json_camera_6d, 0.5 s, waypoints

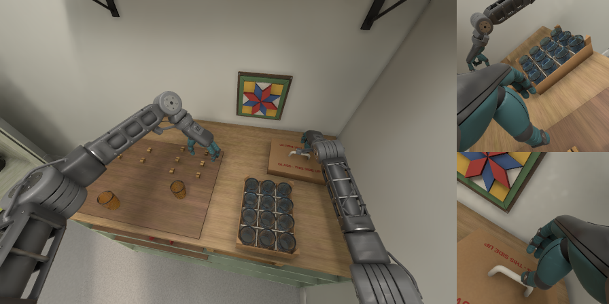R 343 -25 776, 7 37 92, 21 -91 35, 33, tips 15 23 124, 24 71 125, 6 71 126, -10 40 65. L -96 11 658, -1 64 77, -96 -22 17, 70, tips 15 -4 124, 24 -89 126, 6 -89 125, -10 -40 66. Base. Camera 1573, 0 -64 -76
{"right": {"position": [0.343, -0.025, 0.776], "rotation": [-0.975, -0.170, 0.143, 0.211, -0.912, 0.353], "gripper": 0.033, "thumb": [0.015, 0.023, 0.124], "index": [0.024, 0.071, 0.125], "middle": [0.006, 0.071, 0.126], "ring": [-0.010, 0.040, 0.065]}, "left": {"position": [-0.096, 0.011, 0.658], "rotation": [-0.280, 0.736, -0.617, -0.960, -0.223, 0.170], "gripper": 0.070, "thumb": [0.015, -0.004, 0.124], "index": [0.024, -0.089, 0.126], "middle": [0.006, -0.089, 0.125], "ring": [-0.010, -0.040, 0.066]}, "base": [0.000, 0.000, 0.000]}

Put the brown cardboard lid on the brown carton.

{"right": {"position": [0.348, -0.024, 0.787], "rotation": [-0.969, -0.185, 0.163, 0.236, -0.891, 0.388], "gripper": 0.034, "thumb": [0.015, 0.022, 0.124], "index": [0.024, 0.071, 0.125], "middle": [0.006, 0.072, 0.126], "ring": [-0.010, 0.041, 0.066]}, "left": {"position": [-0.096, 0.011, 0.658], "rotation": [-0.274, 0.737, -0.618, -0.962, -0.216, 0.168], "gripper": 0.070, "thumb": [0.015, -0.004, 0.124], "index": [0.024, -0.090, 0.125], "middle": [0.006, -0.090, 0.125], "ring": [-0.010, -0.040, 0.065]}, "base": [0.000, 0.000, 0.000]}
